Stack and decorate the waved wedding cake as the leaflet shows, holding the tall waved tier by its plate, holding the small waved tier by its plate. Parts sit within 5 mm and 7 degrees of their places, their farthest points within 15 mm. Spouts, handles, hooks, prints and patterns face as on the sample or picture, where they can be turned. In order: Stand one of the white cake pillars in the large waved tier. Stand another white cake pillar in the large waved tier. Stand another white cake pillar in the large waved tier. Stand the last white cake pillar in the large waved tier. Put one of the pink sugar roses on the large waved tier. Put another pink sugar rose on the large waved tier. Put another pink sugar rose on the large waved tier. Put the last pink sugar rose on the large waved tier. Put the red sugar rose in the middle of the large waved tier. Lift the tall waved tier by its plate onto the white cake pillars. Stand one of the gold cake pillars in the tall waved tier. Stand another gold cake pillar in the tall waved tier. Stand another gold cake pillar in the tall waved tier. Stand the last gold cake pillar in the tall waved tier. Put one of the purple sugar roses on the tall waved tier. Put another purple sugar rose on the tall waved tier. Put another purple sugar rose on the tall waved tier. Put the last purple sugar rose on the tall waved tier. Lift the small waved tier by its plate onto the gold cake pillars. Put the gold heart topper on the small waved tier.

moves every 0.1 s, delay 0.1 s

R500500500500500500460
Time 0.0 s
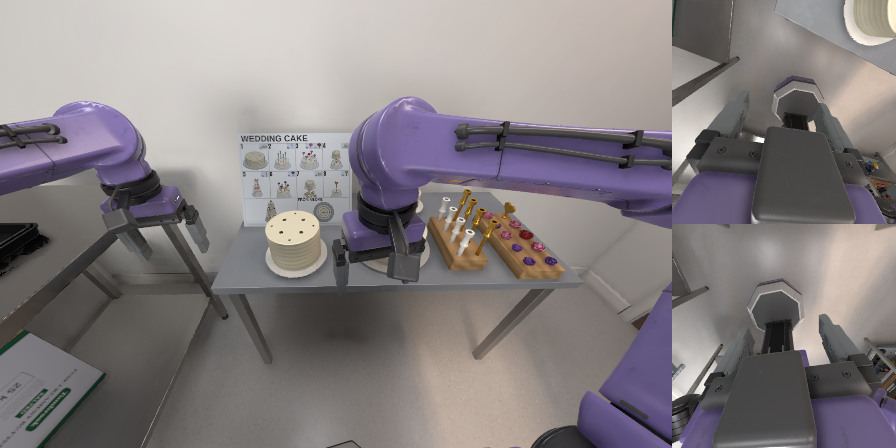C539 R511575304500600500598500522094e593527285 L418580326500600500598500521094e393524246

R503500502500500500460
R508500506500501500465
R519500513
R531500522500503500500
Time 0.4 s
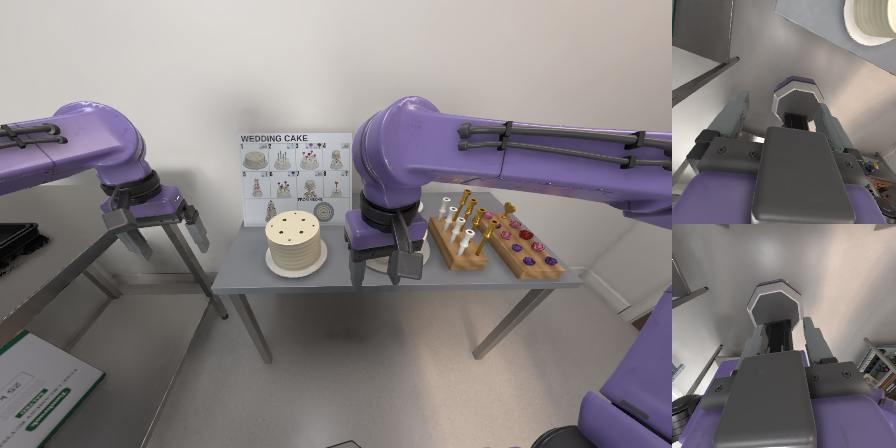C539 R513575305500600500598500521042e593528285 L418580326500600500598500521094e393524246

R543500530500503500500e527521495
R550501535500504500500e529525494
R553501538500504500500e528527494
R555501539500504499500e525525493
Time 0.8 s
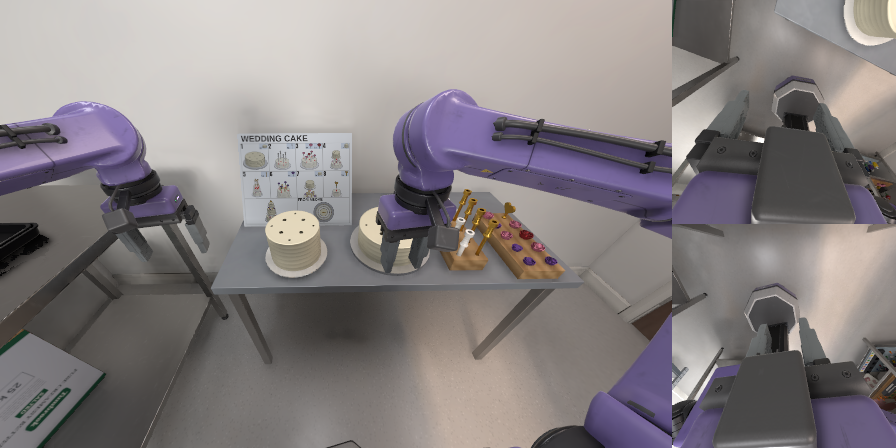C539 R527575315499600500598501517042e602534283 L418580326500600500598500521094e393524246

R555500539500505499500e522523494
R556500539500505499500
R556500539501505499500
R556501539501504499500
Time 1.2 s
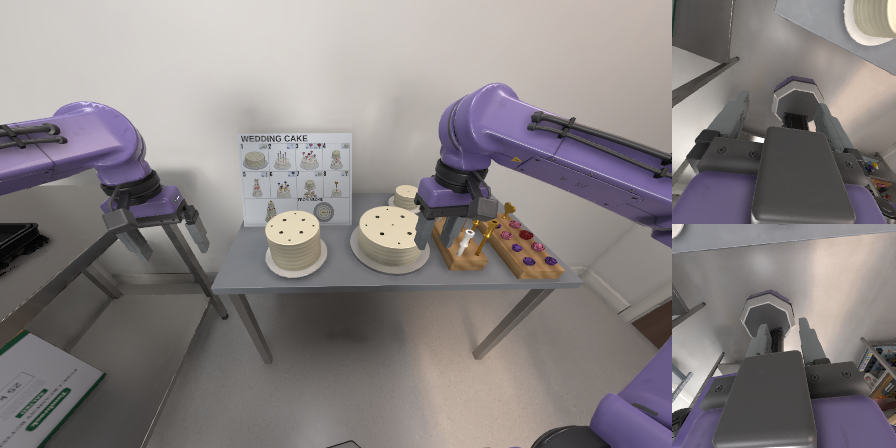C539 R546575329499600499599501512042e610542281 L418580326500600500598500521094e393524246

R556501539501504499500
R555501539500504499500e506514501
R555500540500505499500e503512504
R555501540500505499500
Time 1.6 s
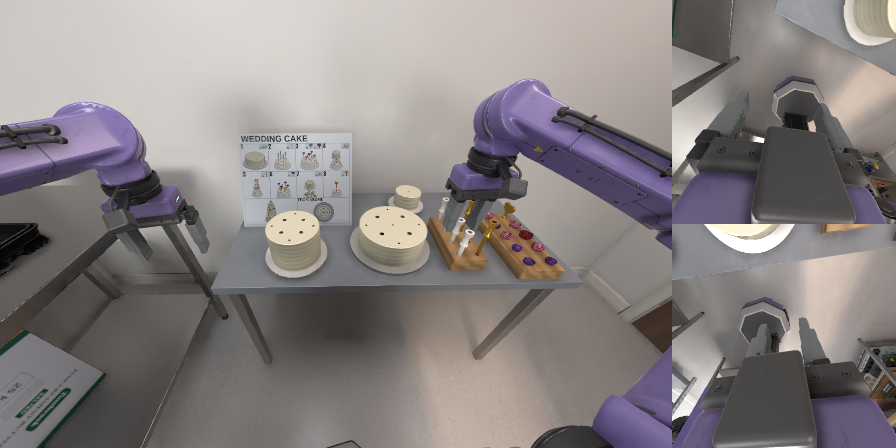C539 R564575342500600500600501507042e613547279 L418580326500600500598500521094e393524246

R554500538501504500500
R551500535501504499500
R542500529501503499500
R530500522
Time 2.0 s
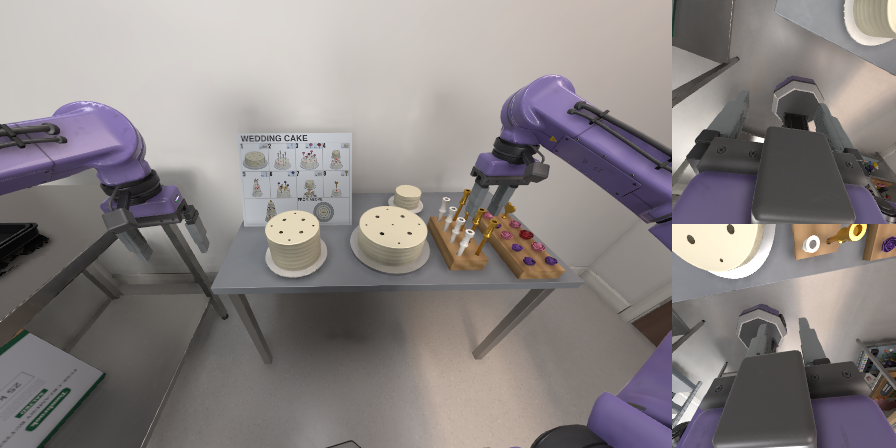C539 R582575354499600500600501502042e613550282 L418580326500600500598500521094e393524246

R517500513
R508499506
hold
R501499501500501500500
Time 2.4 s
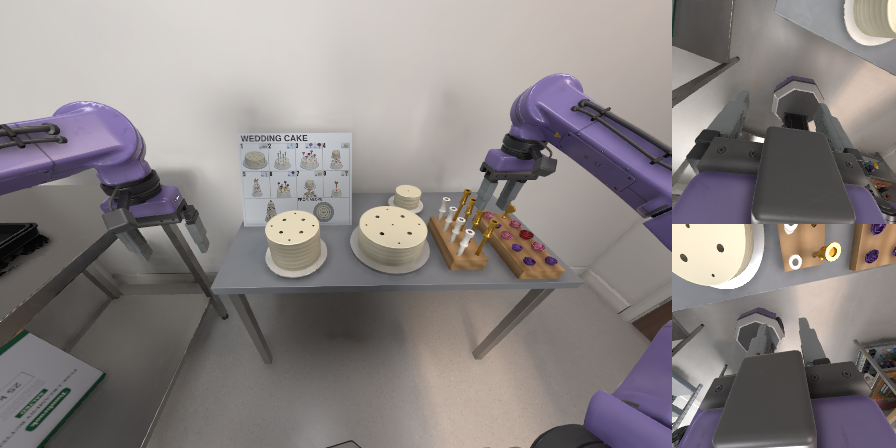C539 R588575359500600500600500501042e612549283 L418580326500600500598500521094e393524246

hold
hold
hold
B500500496
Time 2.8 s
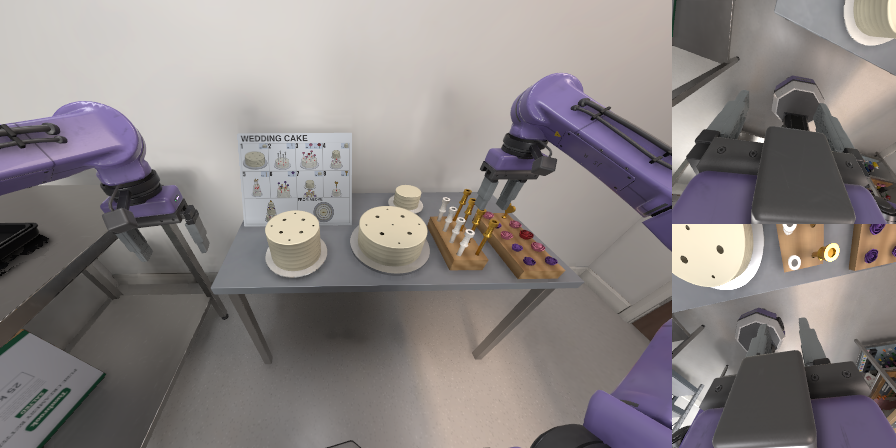C539 R588575359500600500600500500042e611549284 L418580326500600500598500521094e393524246

B498500485
B496500470
R502500498 L502499500 B495500455
B494500443
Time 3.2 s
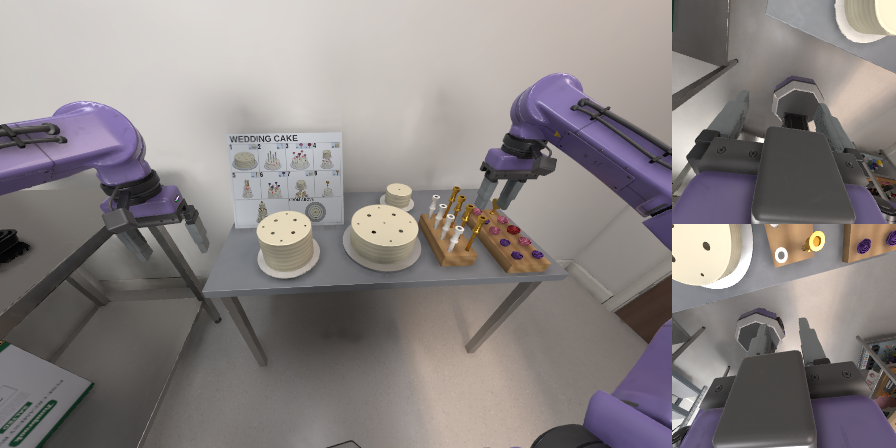C539 R589575359500600500600500500042e611549286 L418580326500600500598500521094e393524244

B493500433
R501500499 L501500500 B492501427
B491501424
B491501424
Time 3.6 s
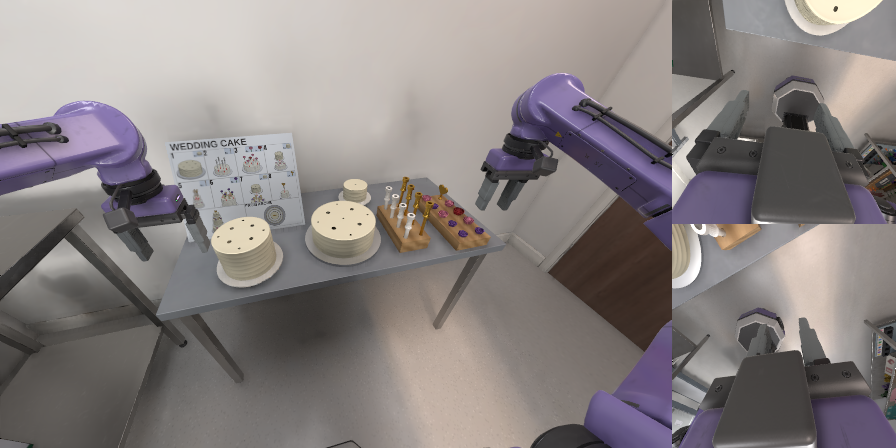C539 R589575359500600500600500500042e610549287 L419580326500600500598500521094e392524243

B492501427
B493500433
B493500443
B494500455
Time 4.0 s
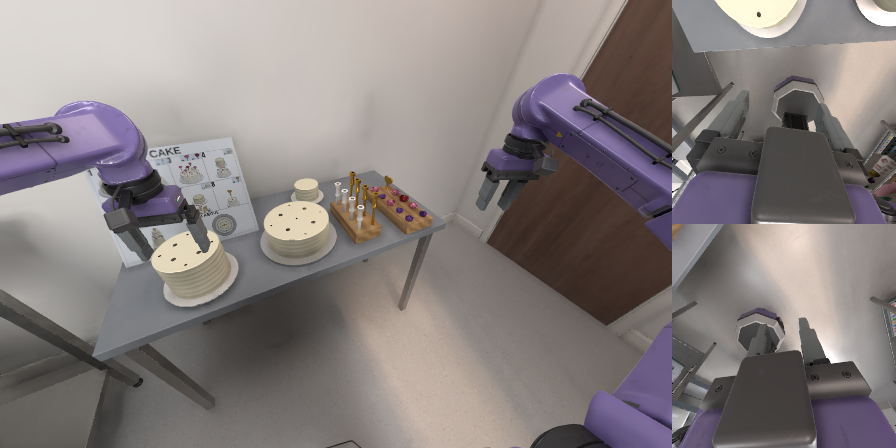C539 R589575359500600500600500500042e610549286 L419580326500600500598500521094e392524244

R499499500 B496500468
R498499501 B498500483
L498501500 B502500494
R497500502 L497501500 B510500499
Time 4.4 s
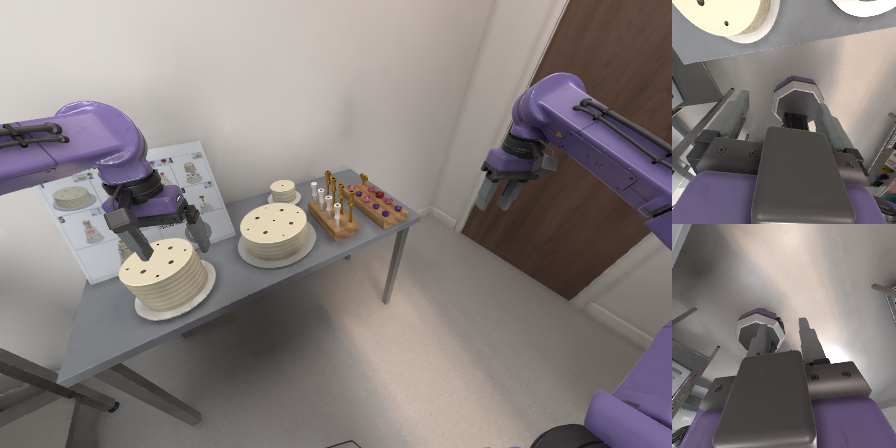C539 R589575359500600500600500500042e611549284 L419579326500600500598500521094e393524246

B520500499
B529500497
B538500496
B547500495
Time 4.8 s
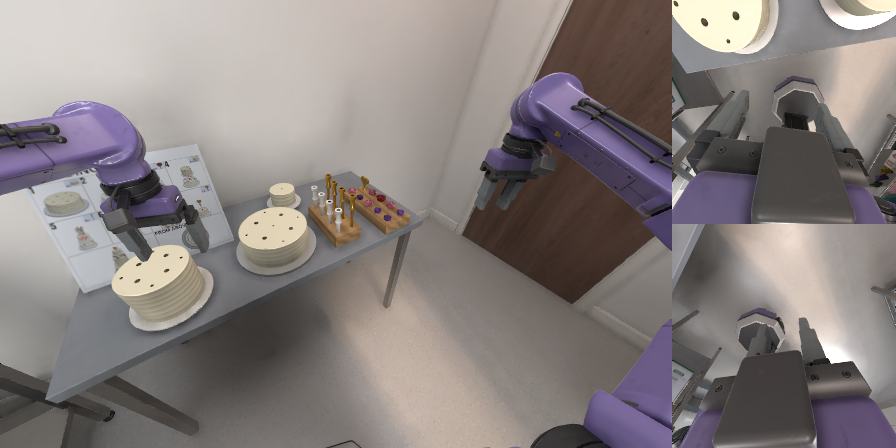C539 R588575359500600500600500500042e612549282 L418579326500600500598500521094e393524244

B554500494
B560500492
B565499492
B569499491
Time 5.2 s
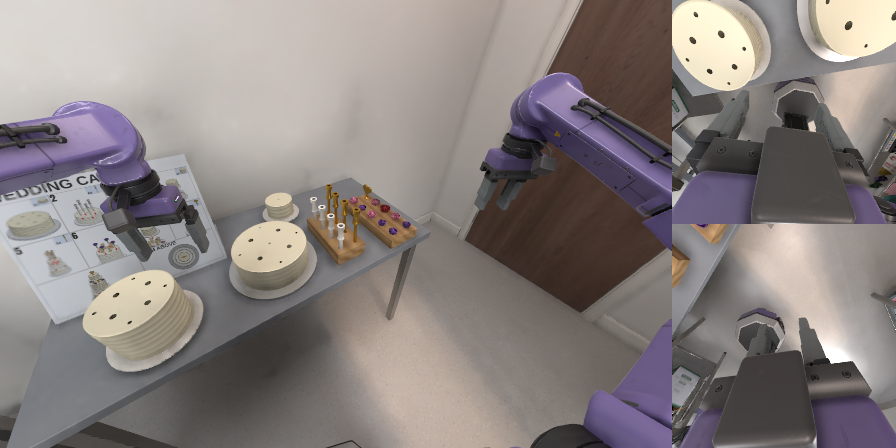C539 R588575359500600500600500500042e612549281 L418580326500600500598500521094e393524243

B572499492
B573500493
B573500493
B571500492
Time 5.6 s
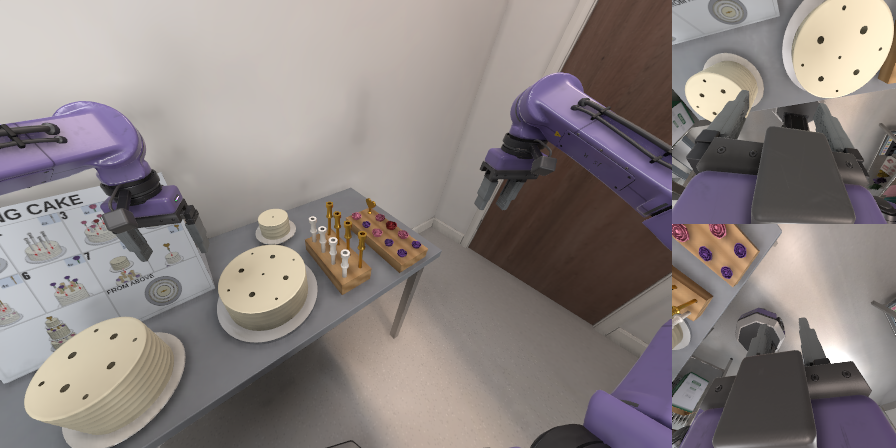C539 R588575359500600500600500500042e612549280 L418580326500600500598500521094e393524242

B568499491
B563499492
B558500493
B551500496
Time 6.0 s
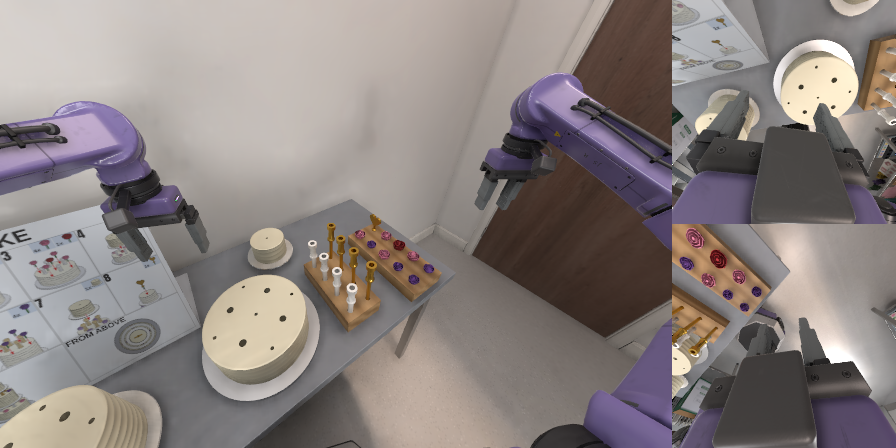C539 R588575359500600500600500500042e612549281 L418580326500600500598500521094e393524242

B543500495
R500499498 B535500495
B526500497
B516500498
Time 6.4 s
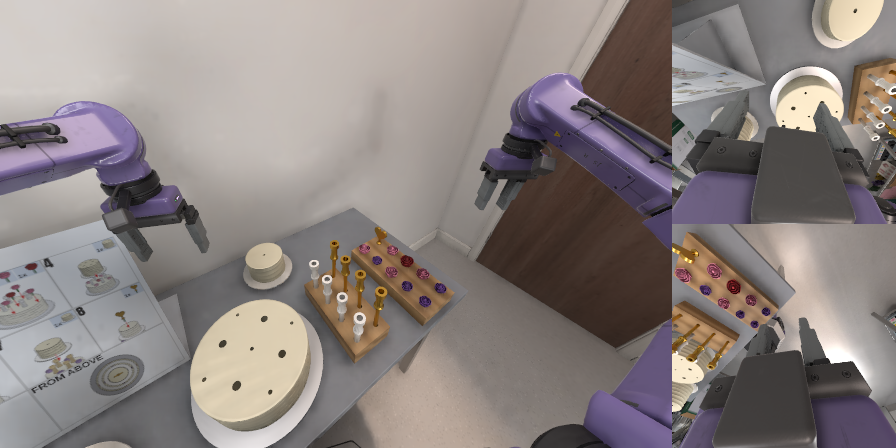C539 R588575359500600500600500500042e612549282 L418580326500600500598500521094e393524244

hold
hold
hold
hold
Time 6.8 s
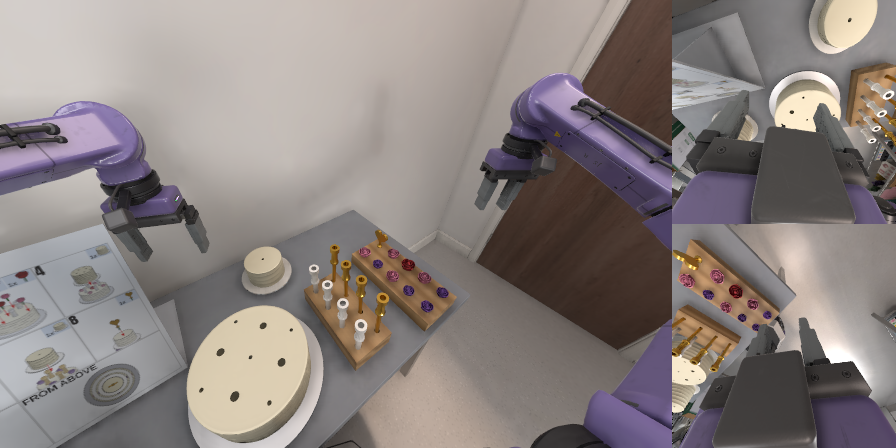C539 R588575359500600500600500500042e611549284 L418580326500600500598500521094e393524246

hold
hold
hold
hold
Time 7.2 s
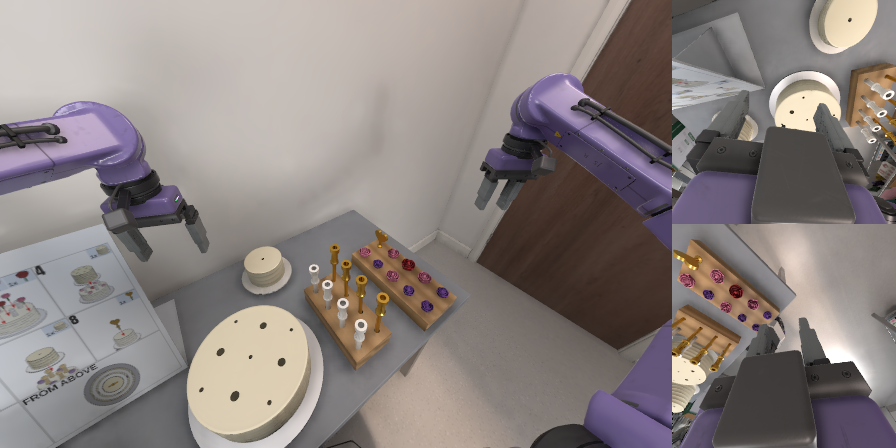C539 R588575359500600500600500500042e611549283 L418580326500600500598500521094e393524246

hold
hold
R494501498 L497503496
R487502495 L493508491
R473505491 L486516481
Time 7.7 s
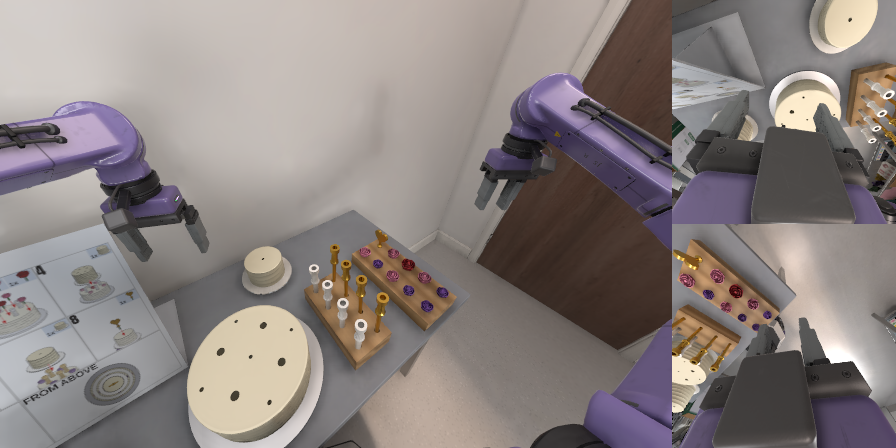C539 R588575359500600500600500500042e611549284 L418580326500600500598500521094e393524246

R460507487500501500500 L479524472
R448510484 L473531464
R442511482e495496504 L469535459e464526463
R439512481500501500500e492495507 L468537457e457541462
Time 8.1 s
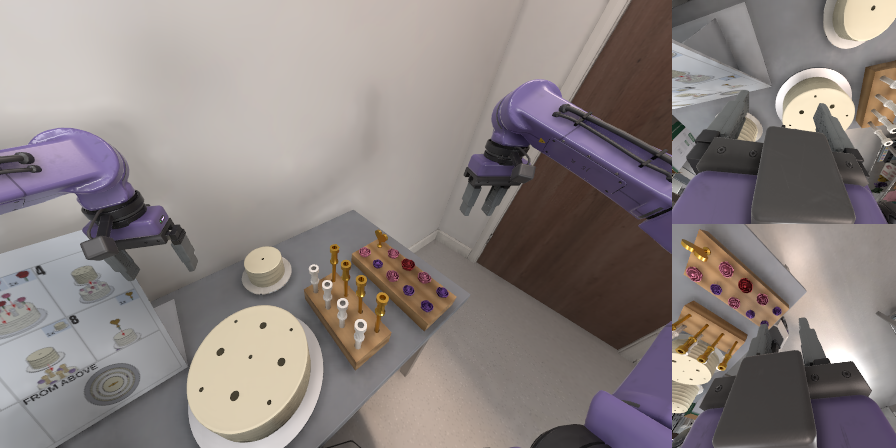C539 R576578355500600500600500500042e611548283 L412587318500600500598500521094e385527238

R438512480 L469537457e454557463
R437512480500502501500 L470536459e458566465
R437513480 L473532463e467567468
R437513480 L479525471e478557475
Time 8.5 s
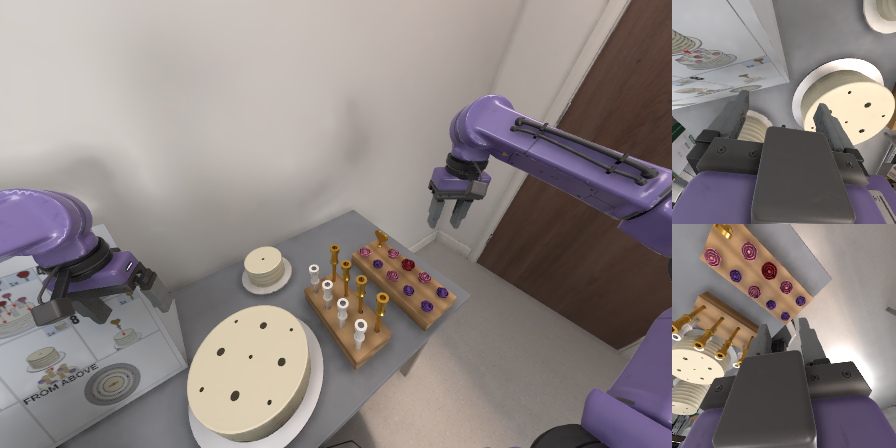C539 R556582349501600500600499498042e608546286 L402599303500600500598500521094e371544225

R438513480500501501500 L486517481e487541483
R438512481 L492509490e494522491
R438512481
R437512481500501501500
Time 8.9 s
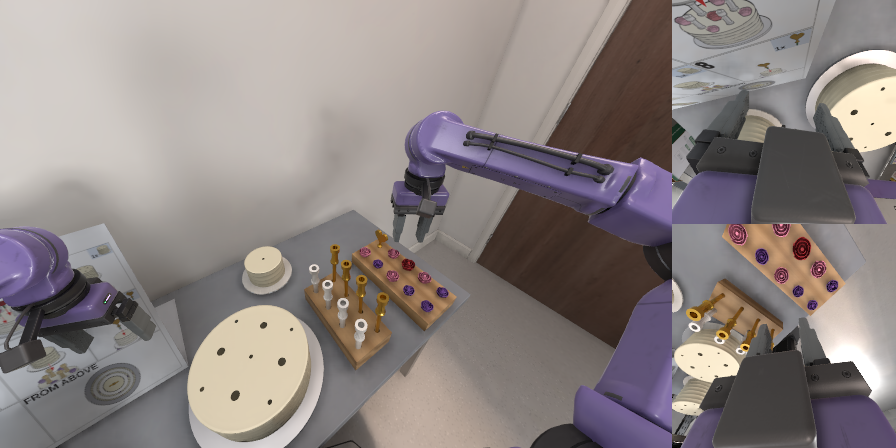C539 R535586342500600500600500497042e600541291 L396606295500600500598500521094e365560218

R437513480e461485517
R437513480500502500500e459487517
R437513480e456490517
R441511482e456491515
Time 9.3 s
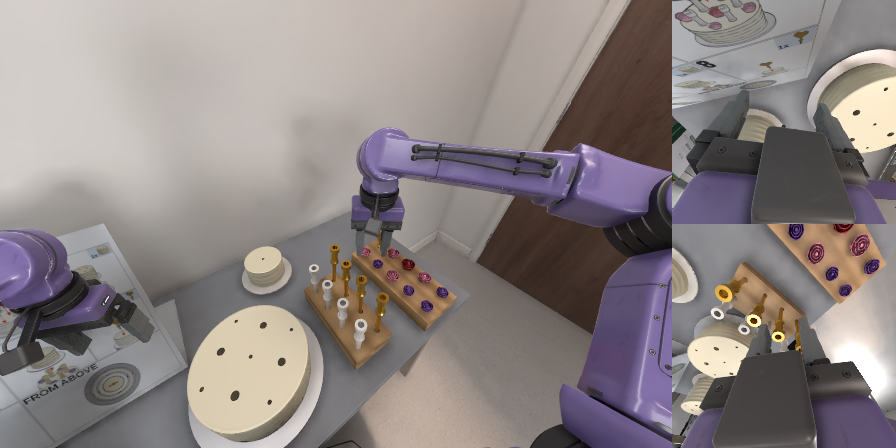C539 R513590335501600500600499495042e588535296 L396607295500600500598500521094e365560218

R446510483500501501500e459493512
R458508487
R471506491
R484503496
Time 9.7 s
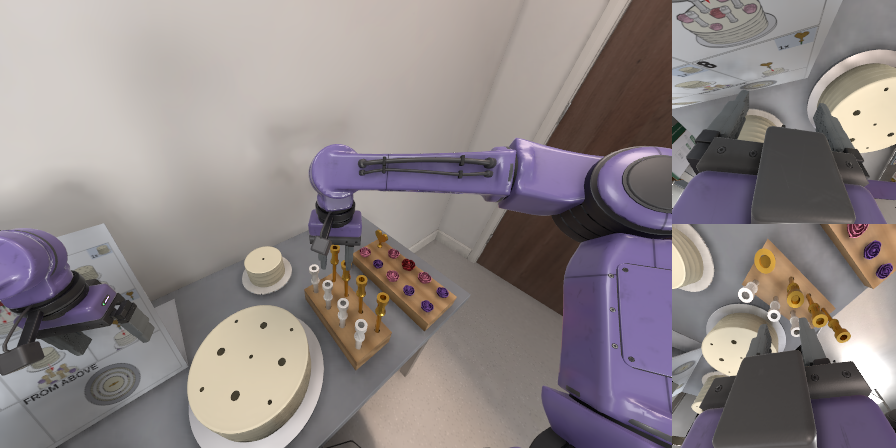C539 R495594329501600500600499494042e573532301 L396607295500600500598500521094e365560218

L500500500
hold
hold
R500504500
R501510500
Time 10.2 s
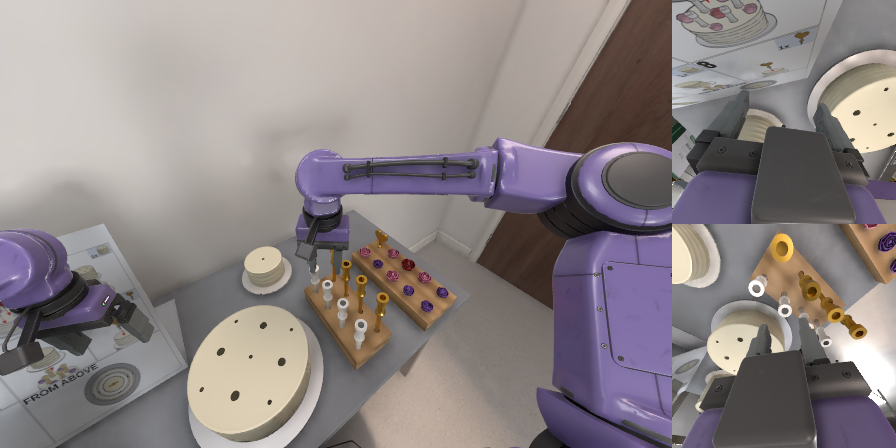C539 R491595328500600500600500494042e570532301 L395607295500600500598500521094e365560218

R501520501
R502528501e502512508
R501533501
R501534500
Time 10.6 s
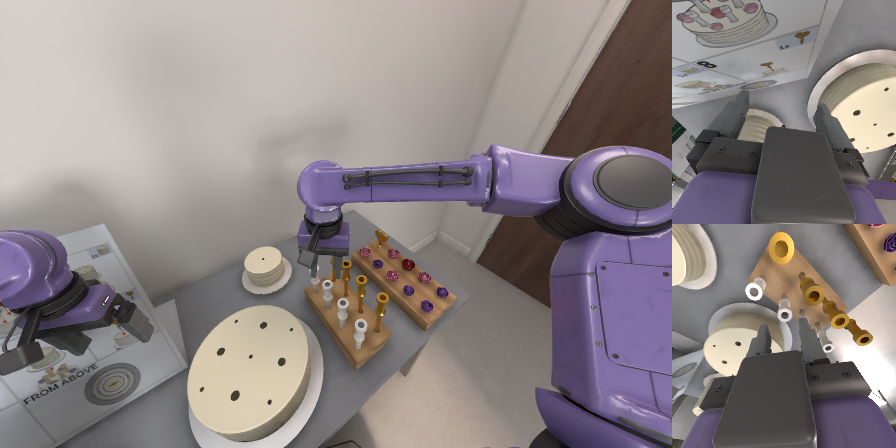C539 R491601329500600500600500494042e570534303 L395607295500600500598500521094e365560218

R501531500
R501527500
R501520500
R500515500e501509506
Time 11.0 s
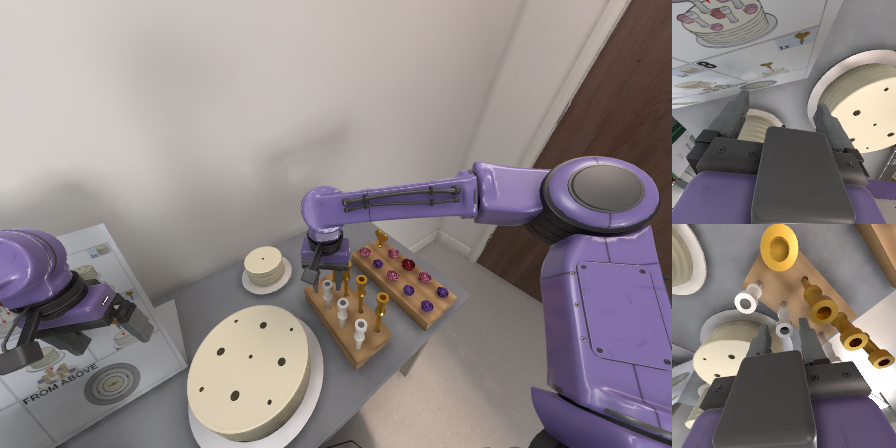C539 R492611329500600500600500494042e570537305 L395606295500600500598500521094e365560218

R500509500e502507504
Re502505503
hold
hold
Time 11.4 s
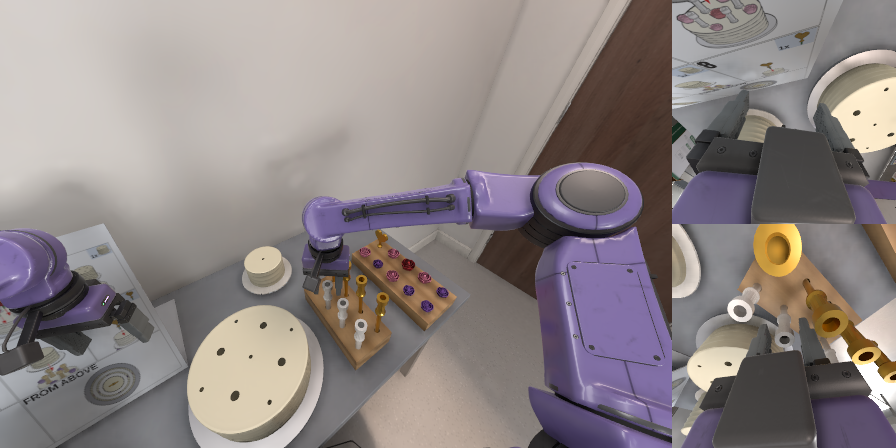C539 R492615329500600500600500494042e570540307 L395607295500600500598500521094e365560218

hold
R500500500500500500460
R500500500500500500460
R500500500500500500470
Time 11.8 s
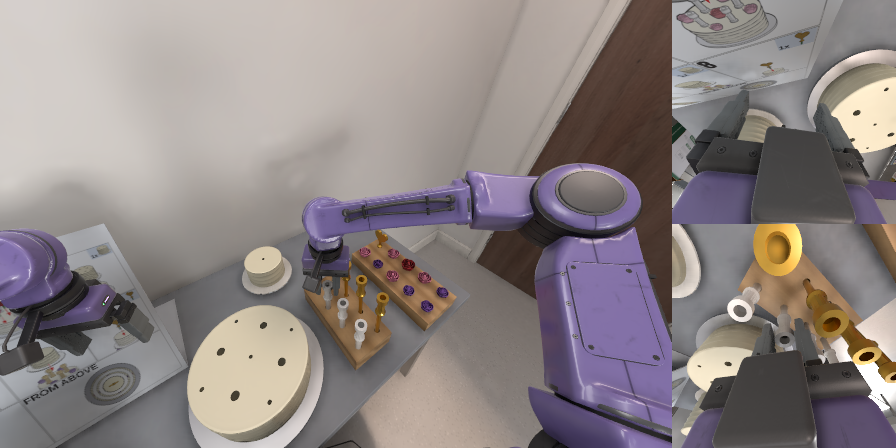C539 R492616329500600500600500494030e570540307 L395607295500600500598500521094e365560218

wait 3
R500499500
R500493500
R500486500
R500475500
R501468500
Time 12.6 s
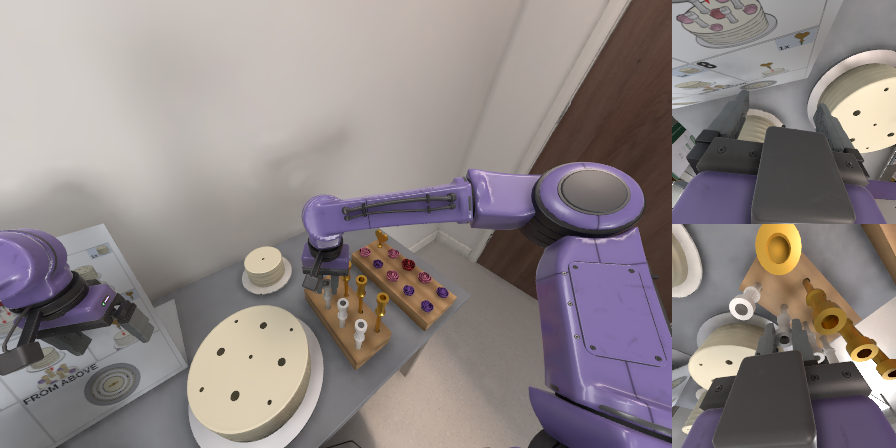C539 R492614329500600500600500494024e570539306 L395607295500600500598500521094e365560217

R500462500
R499461499e501487491
R491460495
R480459489
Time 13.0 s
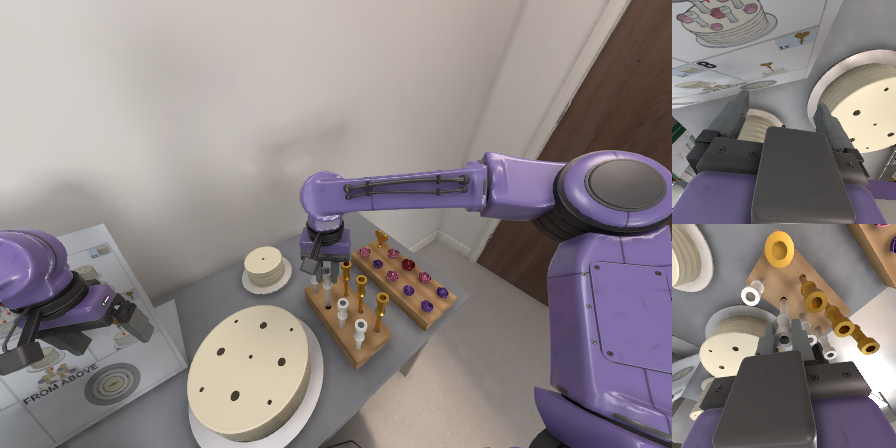C539 R491602329500600500600500494024e571534303 L395607295500600500598500521094e365560218

R466462480
R455466473e462482490
R447474468e455486490
R443482466e451491491
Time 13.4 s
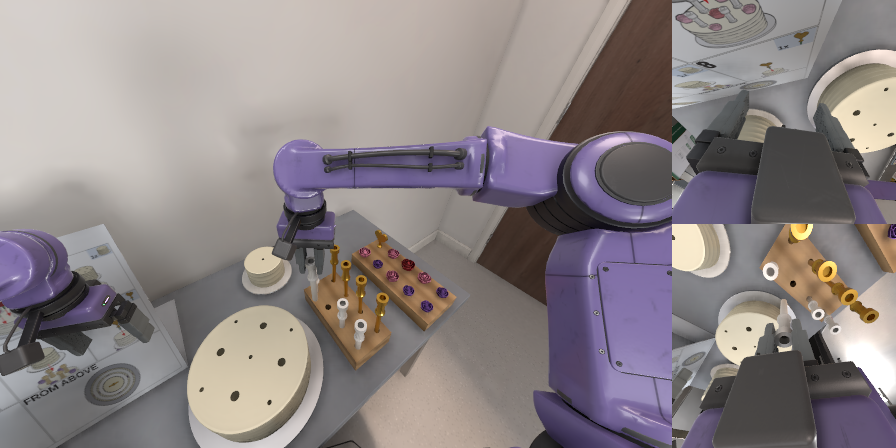C539 R484590324500600500600500494024e562528299 L395607295500600500598500521094e364560218

R442489466e449493489
R441493465e448496487
R441495465e447500485
R441496465e446503483
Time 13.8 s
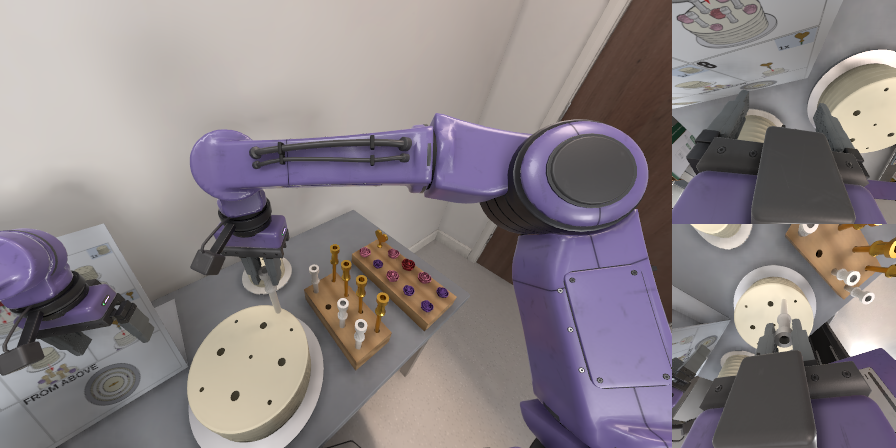C539 R463584312501600500600499494024e545525296 L395607295500600500598500521094e365560218

R443497467e448507482
R449499470
R463505478
R478509487
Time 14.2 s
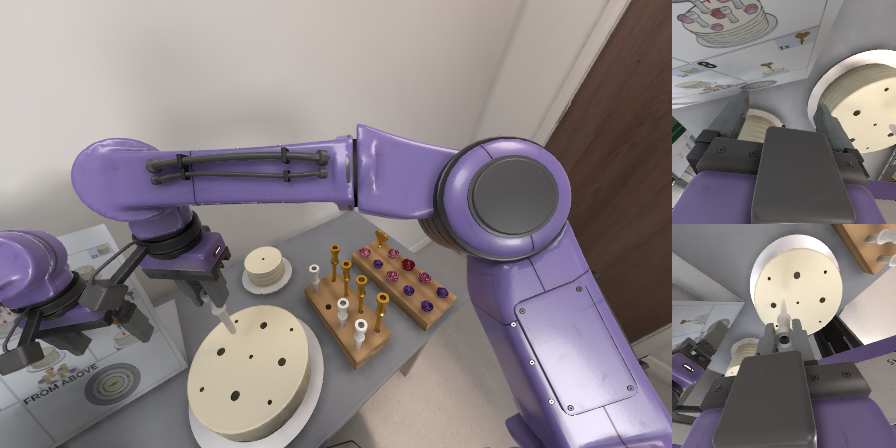C539 R443583300501600500600499494024e526527290 L395607295500600500598500521094e365560218

R491509495
hold
hold
R500500500
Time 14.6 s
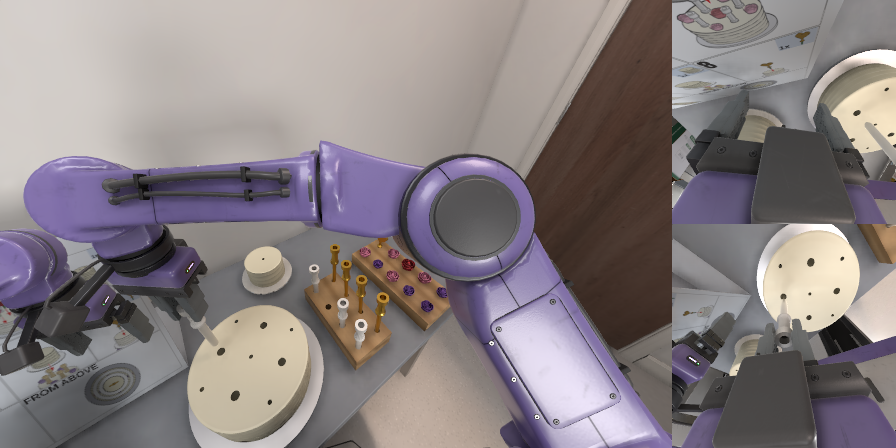C539 R438585297500600500600500494024e521528288 L395607295500600500598500521094e365560218

hold
R500500500
R500504500
R500507500
R500511500
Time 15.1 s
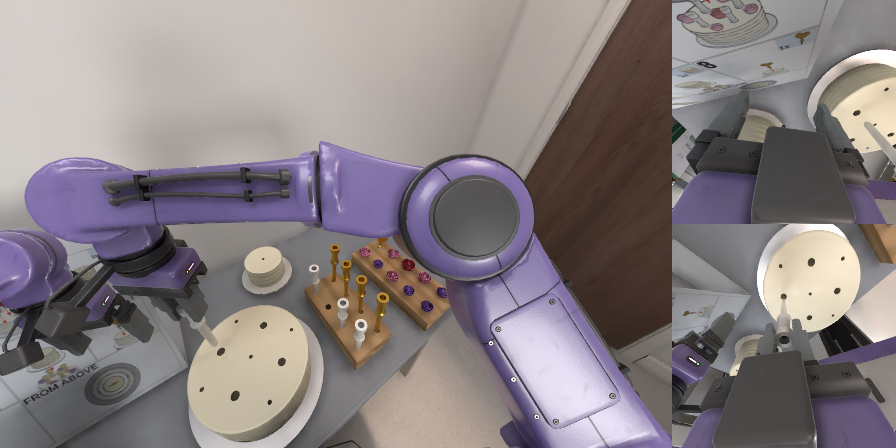C539 R437585297500600500600500494024e521528288 L395607295500600500598500521094e365560218

R500513500
R501514499500500501500
R501514499
R500514500
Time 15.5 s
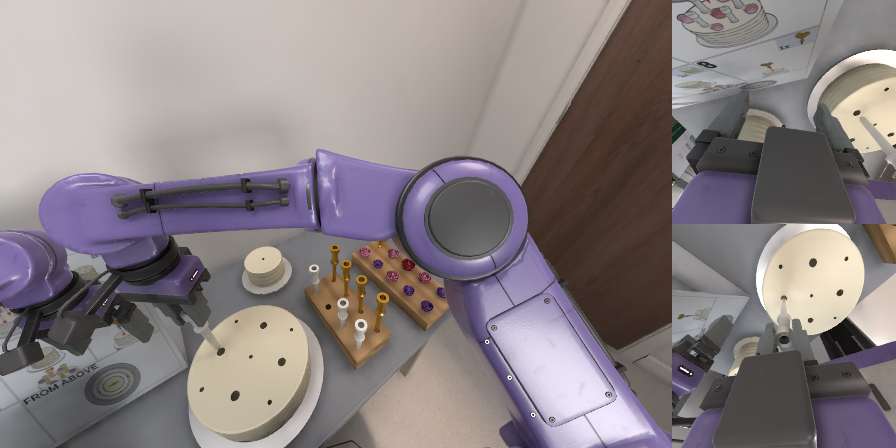C539 R437590297500600500600500494024e521529288 L395607295500600500598500521094e365560218

R500517500e499506506
R500522500e498508507
R500528500e498509508
R500532500e497510507
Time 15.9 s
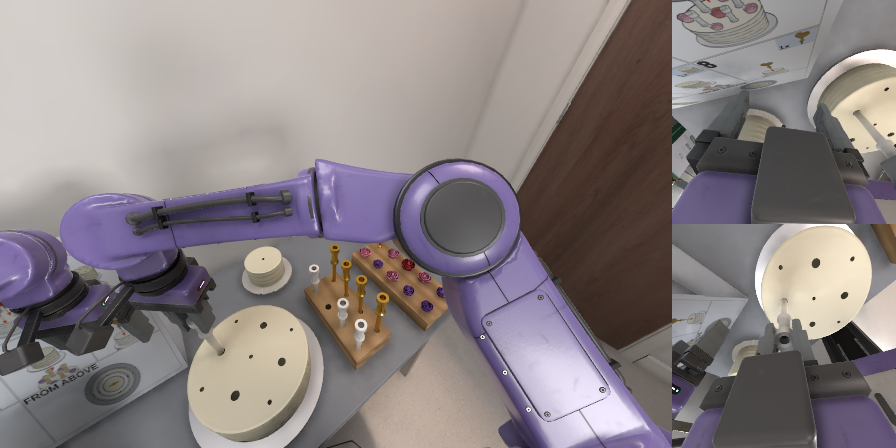C539 R437594297499600500600501494024e521531290 L395607295500600500598500521094e365560218

R500538500 L500500500
R500539500
R500538500
R500531500
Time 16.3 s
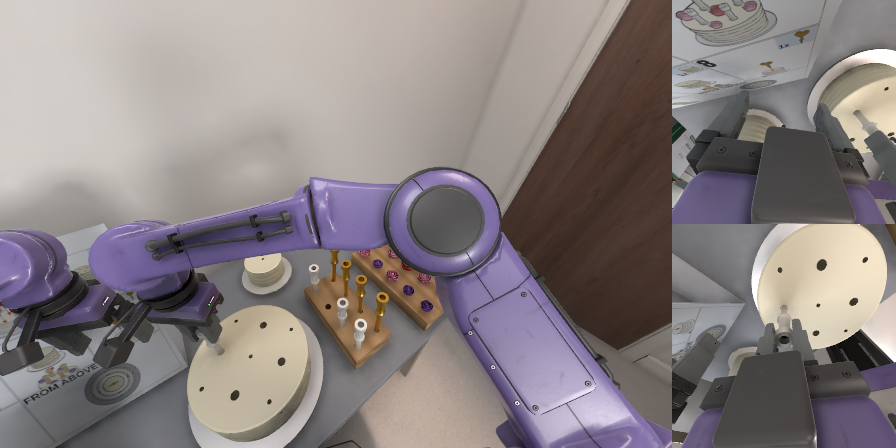C539 R437606297499600500600501494024e520534292 L395607295500600500598500521094e364560218

R500524500
R500517500
R500514500
R500510500
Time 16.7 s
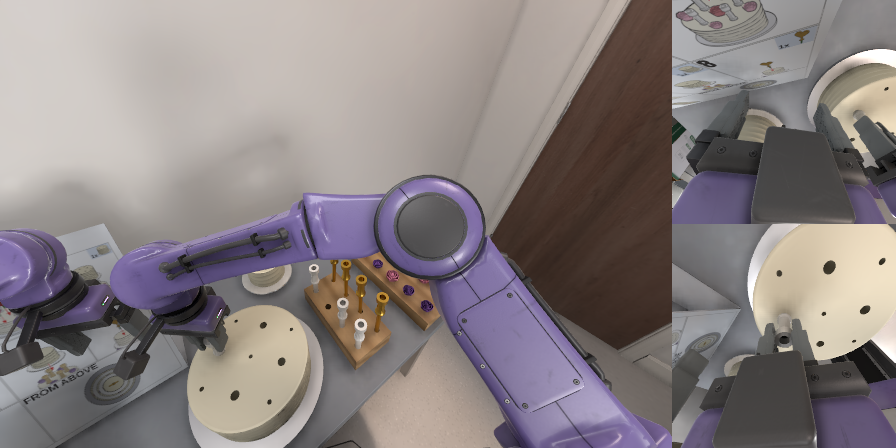C539 R437613297499600500600501494024e518536293 L395606295500600500598500521094e364560218

hold
hold
hold
R500502500500500500514e500503503
R500499500
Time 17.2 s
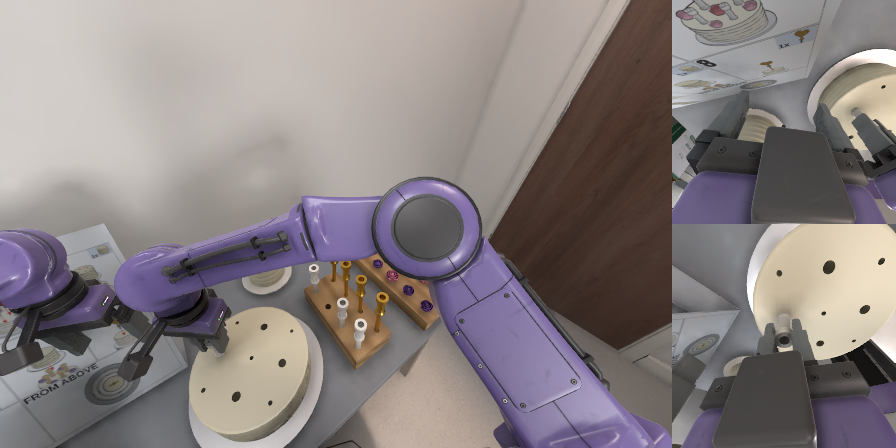C539 R437615297499600500600501494024e518536293 L395606295500600500598500521094e364560218

hold
R500496500
R500492500
R500486500
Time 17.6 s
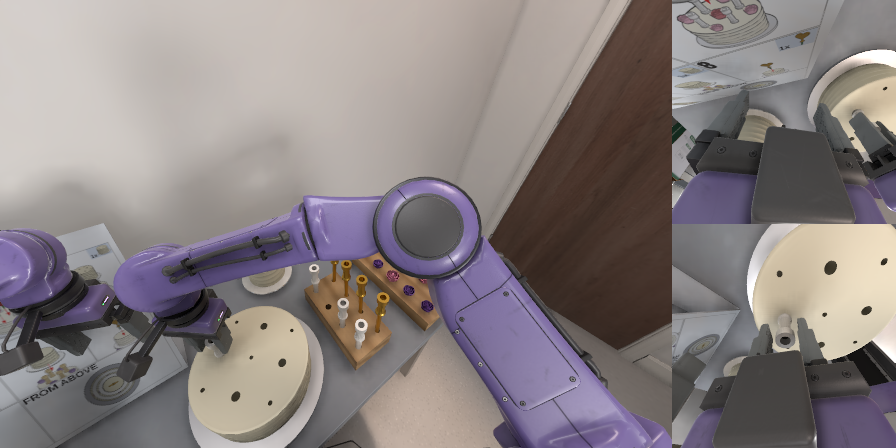C539 R438615297499600500600501494038e519537294 L395607295500600500598500521094e365560217

R501473501
R505462501
R520462506e523483501
R537469511500499500504e538482508
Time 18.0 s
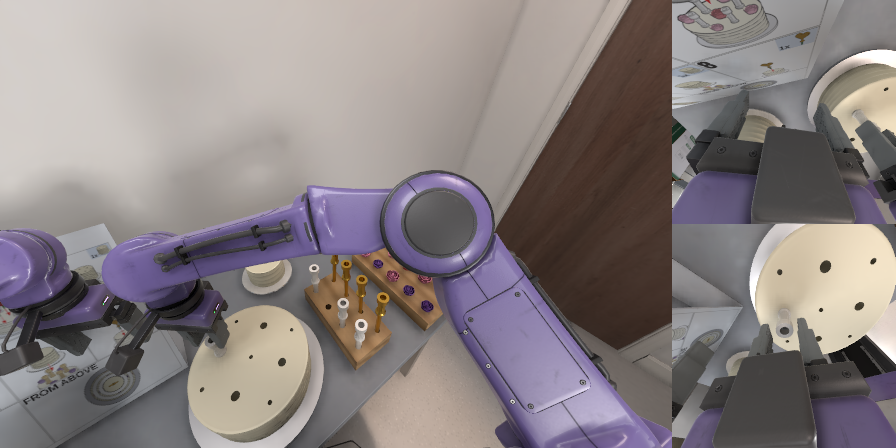C539 R438607297499600500600501494038e520533292 L395607295500600500598500521094e365560217

R552481517e550483513
R559489519e556485512
R562494520e558489510
R563495519e559493508
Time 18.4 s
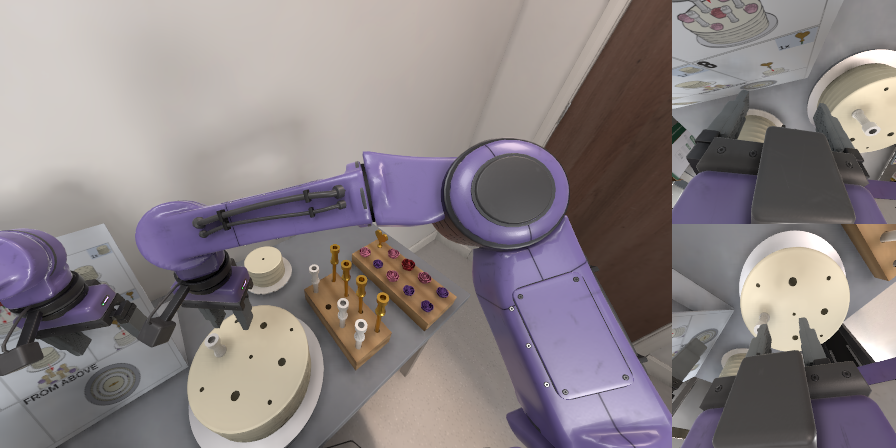C539 R452599301499600500600501495042e535527295 L395607295500600500598500521094e364560217

R563496520e559496505
R563496520e559498502
R563496520e558502500
R563496519e557505497
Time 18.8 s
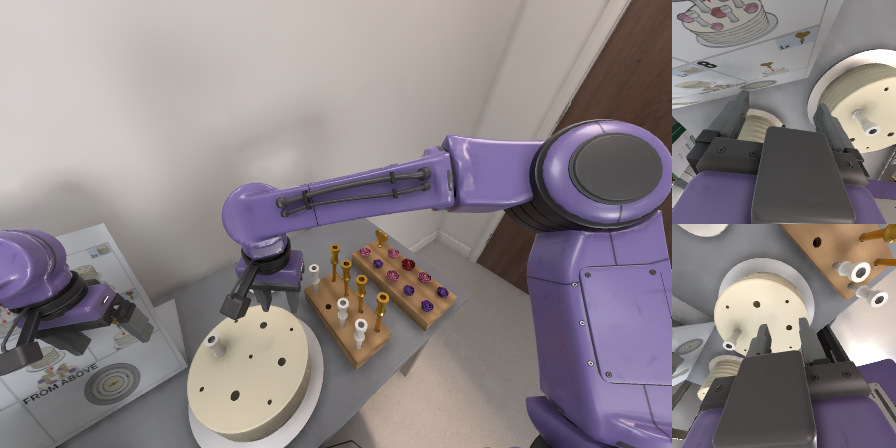C539 R473597308498600500600502495042e556525297 L395606295500600500598500521094e365560217

R559496518e554507495
R553497516e547508493
R541497513e535508494
R528498509
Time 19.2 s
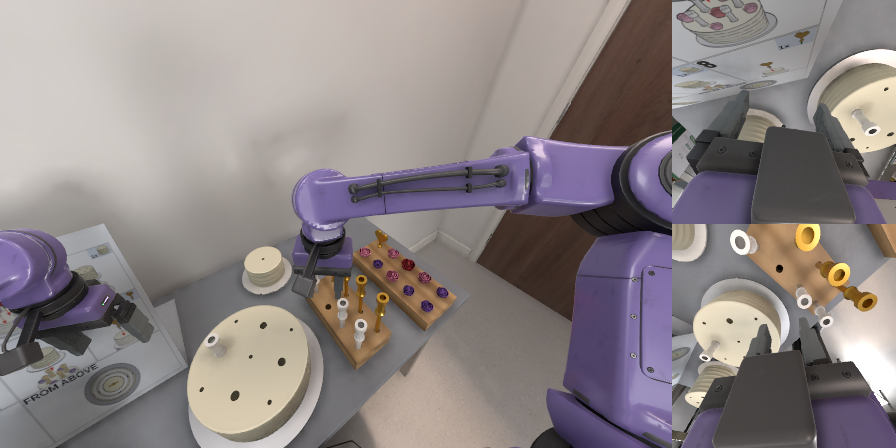C539 R493596314498600500600502495042e575528296 L395607295500600500598500521094e364561217

R515500505
hold
R502500500
hold
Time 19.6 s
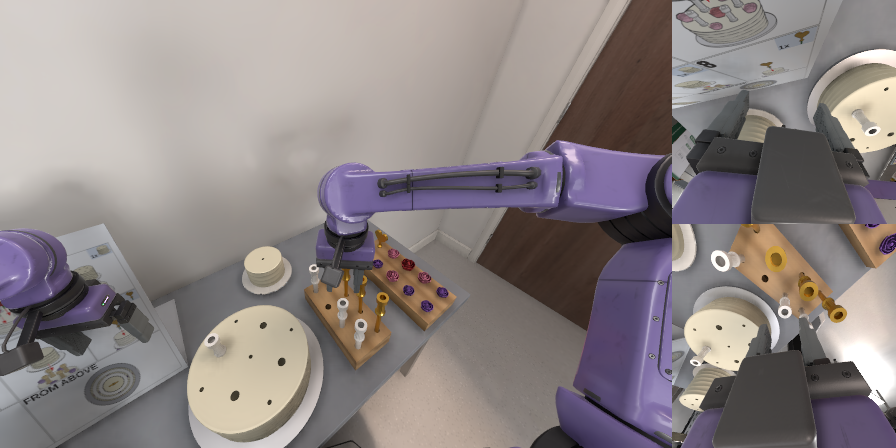C539 R500595317499600500600501495042e581529295 L395607295500600500598500521094e364560218

hold
R500505500
R500511500500500499500
R500521500
R501528499
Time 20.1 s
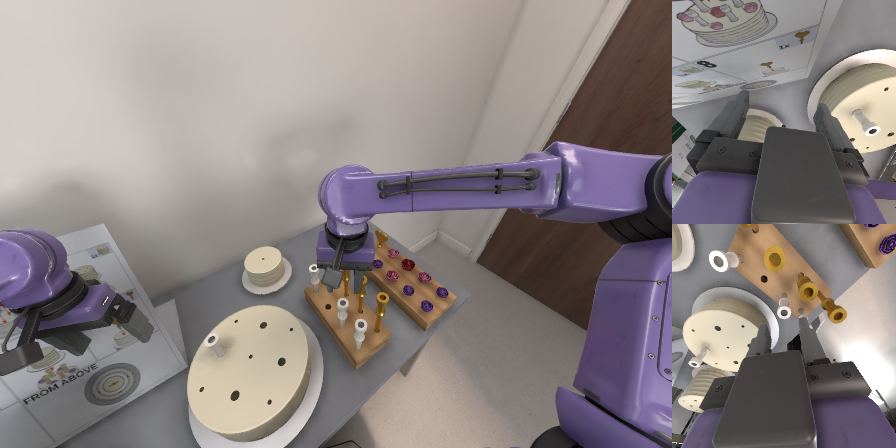C539 R500596317499600500600501495042e581529295 L395607295500600500598500521094e365560218

R501533499e498511511
R501534499500501500500e498513512
R501531499
R500527500
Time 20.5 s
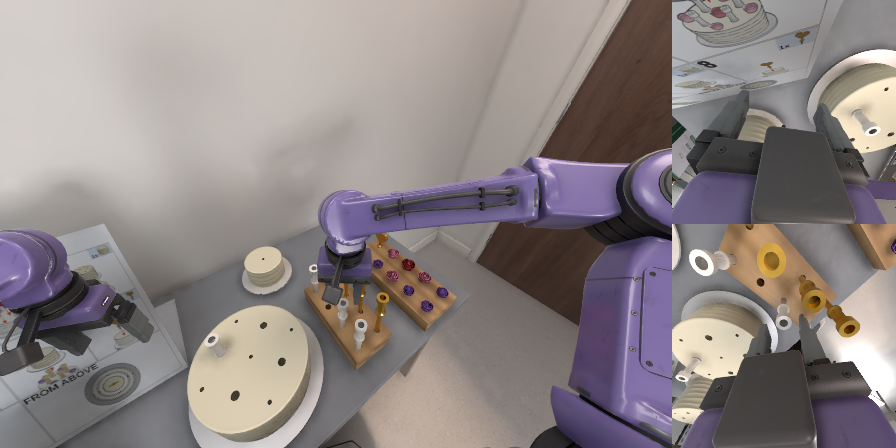C539 R501607317500600500600500494042e580532298 L395607295500600500598500521094e365560218

R500521500500500500500
R500516500
hold
hold
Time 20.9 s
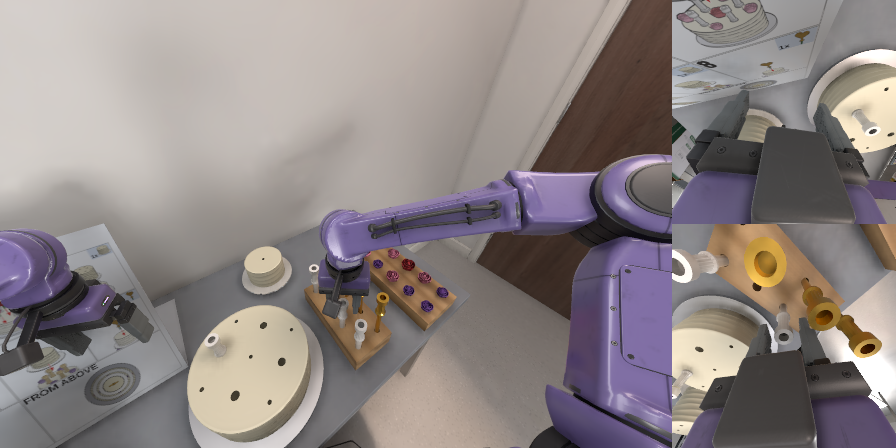C539 R501615316501600500600499494042e579535301 L395607295500600500598500521094e365560218

hold
hold
R500500500500500500460
R500500500500500500460
R500500500500500500463
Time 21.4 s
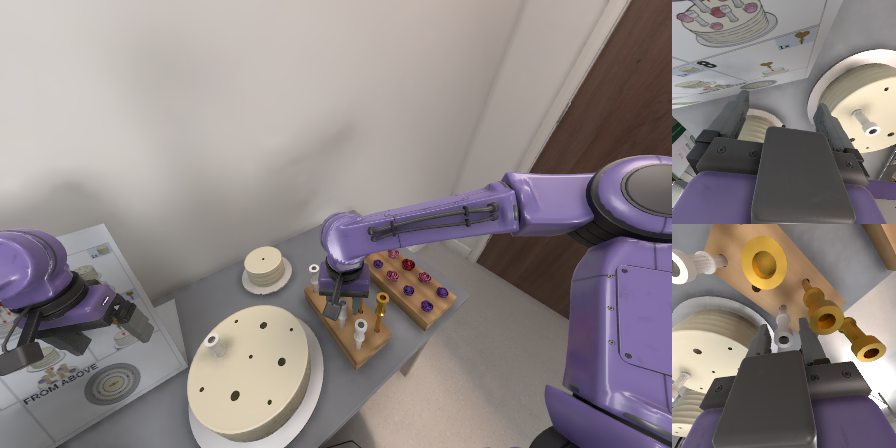C539 R501616317500600500600500494037e579535301 L395607295500600500598500521094e365560218

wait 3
R500497500
R500490500
R500481500
R500471500e504492492
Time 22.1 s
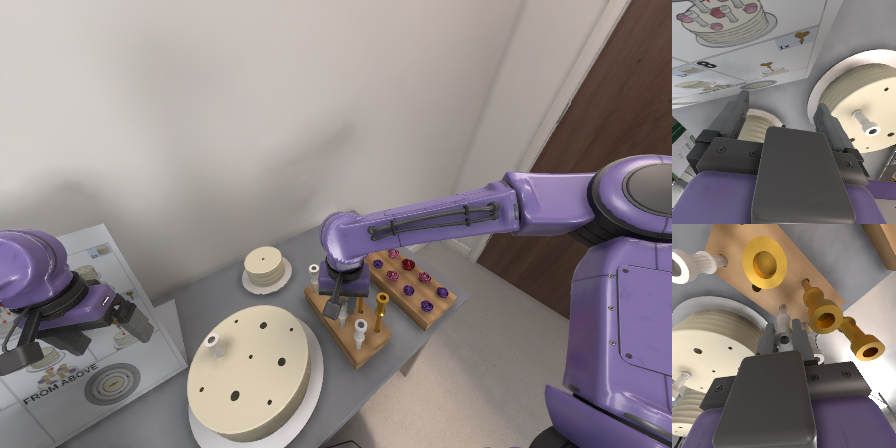C539 R501615316500600500600500494024e579535300 L395607295500600500598500521094e365560217

R500465500e504491490
R500462500e503490489
R495461496e498486489
R487459490e490482488
